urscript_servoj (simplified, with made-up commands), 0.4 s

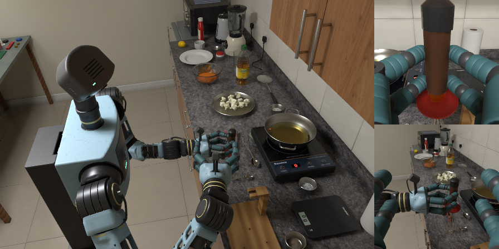R joints 13 41 14 129 116 -67 57, 403 -145 488, 26 97 -4, 97 -26 0, 90, tips 19 -53 131, 19 53 131, -19 53 131, -19 -53 131. L joints 1 8 -43 127 -54 -52 138, 503 41 329, 100 -7 0, -7 -100 0, 16, tips 19 17 130, 19 -16 130, -19 -16 130, -19 17 130. Torso joints 860. Base. Camera 256 -749 1082, 9 78 -62, 99 -16 -6
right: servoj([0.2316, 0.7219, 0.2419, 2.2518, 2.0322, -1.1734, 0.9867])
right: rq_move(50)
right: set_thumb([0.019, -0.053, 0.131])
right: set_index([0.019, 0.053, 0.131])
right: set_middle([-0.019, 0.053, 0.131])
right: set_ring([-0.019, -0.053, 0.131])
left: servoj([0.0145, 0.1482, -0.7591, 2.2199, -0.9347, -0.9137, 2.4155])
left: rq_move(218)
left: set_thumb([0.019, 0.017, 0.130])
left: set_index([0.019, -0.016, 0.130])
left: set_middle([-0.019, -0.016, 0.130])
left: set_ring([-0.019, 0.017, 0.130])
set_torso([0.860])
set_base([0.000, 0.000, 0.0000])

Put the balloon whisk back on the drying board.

right: servoj([0.2323, 0.7218, 0.2409, 2.2518, 2.0310, -1.1731, 0.9849])
right: rq_move(49)
left: servoj([0.0019, 0.0226, -0.9009, 1.8641, -1.2956, -0.8212, 2.7677])
left: rq_move(252)
left: set_thumb([0.019, -0.004, 0.121])
left: set_index([0.019, 0.016, 0.111])
left: set_middle([-0.019, 0.018, 0.109])
left: set_ring([-0.019, -0.018, 0.108])
